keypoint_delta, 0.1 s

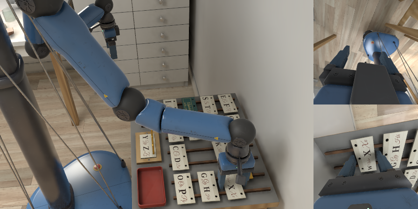R 192 859 594, 0 100 0, -99 0 -10, 62. L -249 789 1281, 0 100 0, 29 0 -96, 94. Base. Camera 880, -3 66 75, 100 5 0

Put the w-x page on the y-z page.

R500500500486500499514500502 L500500500 B500500500
